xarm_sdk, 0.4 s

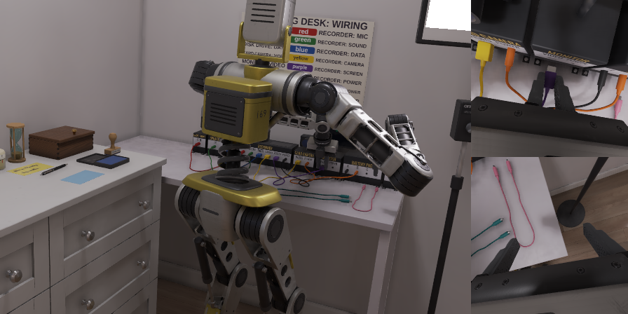R 385 -321 882, 46 8 -88, 17 -99 0, 110. L 574 36 796, 42 12 -90, 27 -96 0, 18. Base. Camera -1226 -873 1346, 77 58 -26, 61 -79 8
right.set_servo_cartesian([384.6, -320.9, 882.2, -179.9, -28.1, 9.8])
right.set_gripper_position(850)
left.set_servo_cartesian([574.4, 36.0, 795.5, 180.0, -25.9, 15.4])
left.set_gripper_position(137)
base.move(0.0, 0.0, 0.0)

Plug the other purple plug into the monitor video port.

right.set_servo_cartesian([384.6, -320.8, 882.2, -179.9, -28.1, 9.8])
left.set_servo_cartesian([582.2, 42.5, 794.5, 180.0, -25.9, 14.9])
left.set_gripper_position(0)
